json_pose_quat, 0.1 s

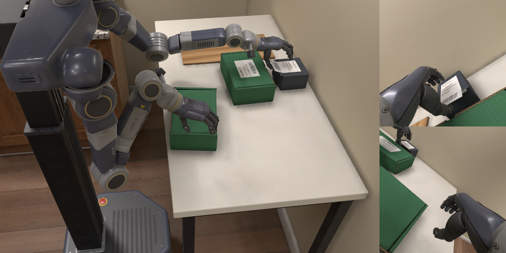R 363 -119 159, 14 0 -99, 99 -1 14, 54, tips 15 13 124, 21 81 126, 4 81 126, -12 82 122, -28 84 109. L 748 271 102, 49 1 -87, -87 -2 -49, 67, tips 15 -5 124, 21 -87 125, 4 -87 125, -13 -87 121, -27 -85 110. Base. Camera 239 -920 973, 8 70 -71, 99 -12 0
{"right": {"position": [0.363, -0.119, 0.159], "rotation": [0.049, 0.710, 0.700, 0.049], "gripper": 0.054, "thumb": [0.015, 0.013, 0.124], "index": [0.021, 0.081, 0.126], "middle": [0.004, 0.081, 0.126], "ring": [-0.012, 0.082, 0.122], "little": [-0.028, 0.084, 0.109]}, "left": {"position": [0.748, 0.271, 0.102], "rotation": [0.179, -0.692, 0.677, -0.176], "gripper": 0.067, "thumb": [0.015, -0.005, 0.124], "index": [0.021, -0.087, 0.125], "middle": [0.004, -0.087, 0.125], "ring": [-0.013, -0.087, 0.121], "little": [-0.027, -0.085, 0.110]}, "base": [0.000, 0.000, 0.000]}

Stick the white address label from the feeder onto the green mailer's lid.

{"right": {"rotation": [0.050, 0.710, 0.700, 0.050], "gripper": 0.053, "ring": [-0.012, 0.081, 0.122]}, "left": {"position": [0.746, 0.270, 0.103], "rotation": [0.186, -0.690, 0.676, -0.182], "gripper": 0.058, "thumb": [0.015, -0.010, 0.124], "index": [0.021, -0.081, 0.125], "middle": [0.004, -0.082, 0.125], "ring": [-0.013, -0.082, 0.121], "little": [-0.027, -0.086, 0.109]}}
